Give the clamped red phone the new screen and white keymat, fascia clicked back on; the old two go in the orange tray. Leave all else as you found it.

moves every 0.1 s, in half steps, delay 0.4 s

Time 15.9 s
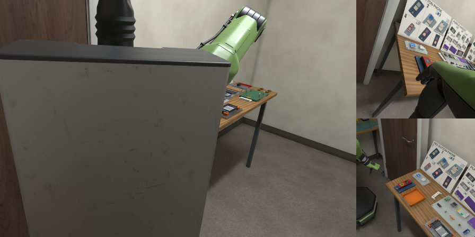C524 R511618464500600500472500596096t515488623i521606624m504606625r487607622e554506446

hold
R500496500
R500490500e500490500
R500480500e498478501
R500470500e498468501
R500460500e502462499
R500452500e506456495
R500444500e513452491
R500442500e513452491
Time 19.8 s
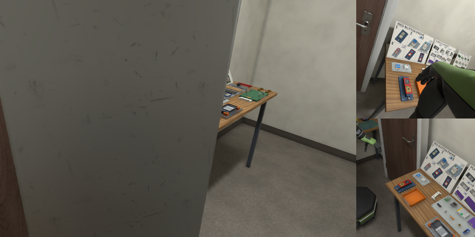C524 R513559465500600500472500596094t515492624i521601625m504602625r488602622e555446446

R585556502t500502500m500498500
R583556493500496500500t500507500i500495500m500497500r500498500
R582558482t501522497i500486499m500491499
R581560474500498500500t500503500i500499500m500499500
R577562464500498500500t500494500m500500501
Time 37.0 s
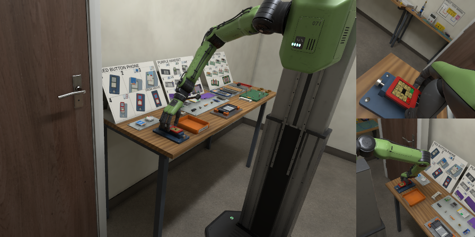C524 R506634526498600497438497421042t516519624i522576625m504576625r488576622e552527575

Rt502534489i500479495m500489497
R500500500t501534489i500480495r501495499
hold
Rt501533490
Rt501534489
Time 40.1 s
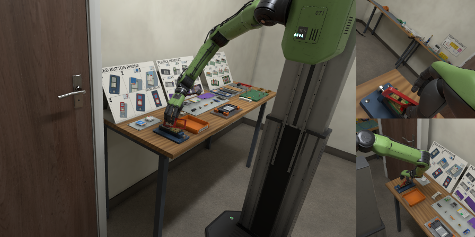C524 R508625525486596477466474410031t515524624i521569626m504569625r487571622e557525575

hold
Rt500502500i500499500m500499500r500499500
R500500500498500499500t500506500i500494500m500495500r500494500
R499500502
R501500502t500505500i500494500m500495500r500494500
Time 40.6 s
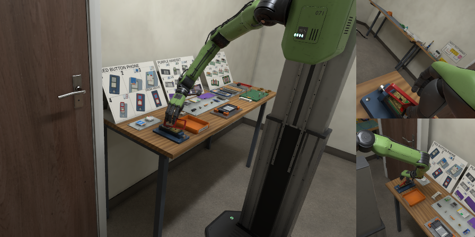C524 R508625525483595475470471409031t515524624i521569626m504569625r487571622e558526574

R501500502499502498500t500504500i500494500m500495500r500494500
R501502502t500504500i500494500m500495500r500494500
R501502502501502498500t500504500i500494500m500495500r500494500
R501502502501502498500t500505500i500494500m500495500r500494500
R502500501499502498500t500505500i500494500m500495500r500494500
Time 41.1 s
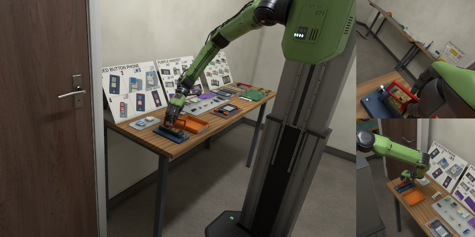C524 R508625526484595474470470409019t515530624i521563626m504564625r487564622e558526574

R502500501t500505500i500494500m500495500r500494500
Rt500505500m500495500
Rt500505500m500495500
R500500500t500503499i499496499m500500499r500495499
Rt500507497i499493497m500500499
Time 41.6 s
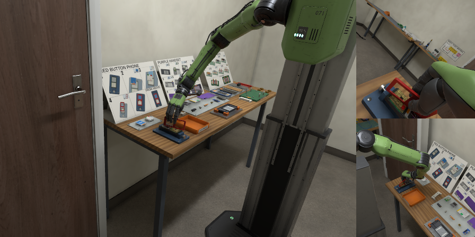C524 R509625526485595474468470410004t515536625i521554626m504556625r487555622e559526574

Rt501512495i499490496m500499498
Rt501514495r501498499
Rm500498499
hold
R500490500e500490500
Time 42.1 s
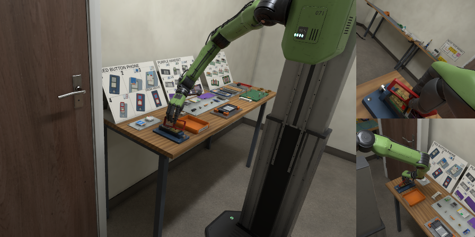C524 R509625527485595474467470410000t515538625i521551626m504553625r487549622e559526574

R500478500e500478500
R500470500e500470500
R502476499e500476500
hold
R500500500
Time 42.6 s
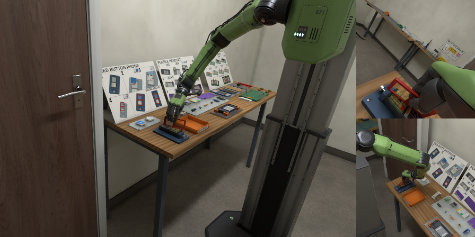C524 R509624527485595474468470410000t515539624i521551626m504551624r487549622e559526574

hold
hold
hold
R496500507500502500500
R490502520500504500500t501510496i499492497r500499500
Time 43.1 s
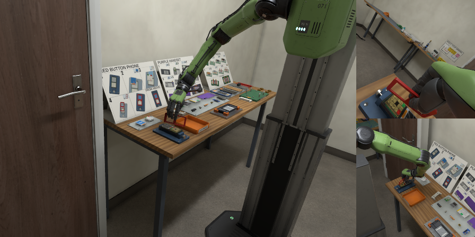C524 R509620527485595474467470410000t515539624i521551626m504551624r487549622e559521574

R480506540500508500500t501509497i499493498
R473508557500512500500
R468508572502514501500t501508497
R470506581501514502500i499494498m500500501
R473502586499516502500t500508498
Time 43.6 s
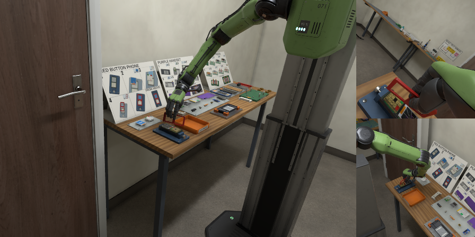C524 R507620529485595474466470411000t515539624i521551626m504551624r487550622e559522574

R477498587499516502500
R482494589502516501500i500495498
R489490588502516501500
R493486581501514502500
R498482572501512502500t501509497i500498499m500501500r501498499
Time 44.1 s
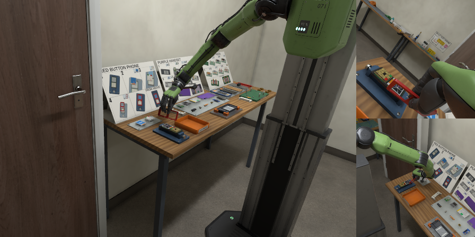C524 R499622550481595476455470416000t515538624i521551626m504551625r487549622e558526572

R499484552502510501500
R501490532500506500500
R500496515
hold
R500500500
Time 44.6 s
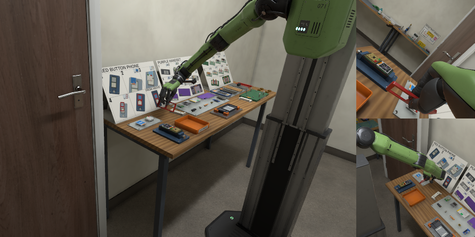C524 R497618571477595479445470422000t515537625i521549625m504552625r487550622e557529569

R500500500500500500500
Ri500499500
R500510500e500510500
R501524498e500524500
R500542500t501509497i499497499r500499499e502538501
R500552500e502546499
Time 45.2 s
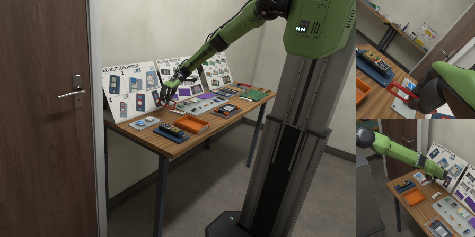C524 R497617574476595480443470423000t515537625i521549625m504552625r488549622e556530568

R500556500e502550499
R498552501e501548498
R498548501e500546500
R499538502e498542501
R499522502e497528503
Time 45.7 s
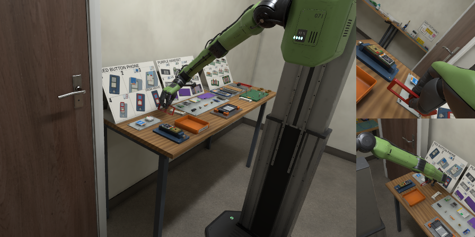C524 R497626573476595480443470423000t515538624i521551626m504552625r488549622e557537568

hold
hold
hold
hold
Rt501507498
